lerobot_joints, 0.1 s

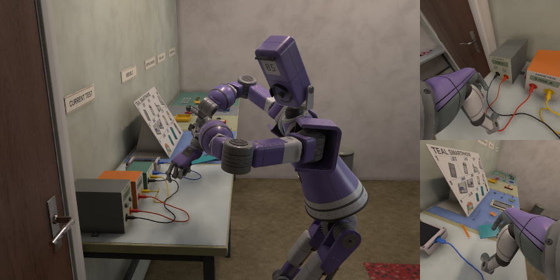R joints 148 56 -124 119 -108 103 -23, 479 -332 1101, 35 -3 -94, -9 -100 -1, 40, tips 15 9 115, 15 85 116, 6 44 74, -10 40 66. L joints 118 39 -89 117 56 -102 130, 525 121 1085, 24 -20 -95, -64 -77 0, 40, tips 15 -9 115, 15 -84 116, 6 -44 74, -10 -40 66. Torso joints 462. Base. Camera 390 1533 1667, 1 -96 -29, -100 0 -2
{"right_j1.pos": 148.2, "right_j2.pos": 56.2, "right_j3.pos": -123.9, "right_j4.pos": 118.6, "right_j5.pos": -107.9, "right_j6.pos": 102.9, "right_j7.pos": -23.3, "right_grip.pos": 42, "right_thumb_x.pos": 14.7, "right_thumb_y.pos": 8.9, "right_thumb_z.pos": 115.4, "right_index_x.pos": 15.1, "right_index_y.pos": 84.6, "right_index_z.pos": 116.3, "right_middle_x.pos": 6.5, "right_middle_y.pos": 43.8, "right_middle_z.pos": 73.9, "right_ring_x.pos": -9.8, "right_ring_y.pos": 40.2, "right_ring_z.pos": 65.7, "left_j1.pos": 117.7, "left_j2.pos": 38.6, "left_j3.pos": -89.1, "left_j4.pos": 117.1, "left_j5.pos": 56.1, "left_j6.pos": -102.2, "left_j7.pos": 130.0, "left_grip.pos": 41, "left_thumb_x.pos": 15.0, "left_thumb_y.pos": -9.4, "left_thumb_z.pos": 115.1, "left_index_x.pos": 15.2, "left_index_y.pos": -84.4, "left_index_z.pos": 116.4, "left_middle_x.pos": 6.5, "left_middle_y.pos": -43.8, "left_middle_z.pos": 74.0, "left_ring_x.pos": -9.8, "left_ring_y.pos": -40.0, "left_ring_z.pos": 65.6, "t1.pos": 461.5, "forward.pos": 0.0, "left.pos": 0.0, "turn_left.pos": 0.0}

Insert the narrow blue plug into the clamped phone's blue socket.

{"done": true}
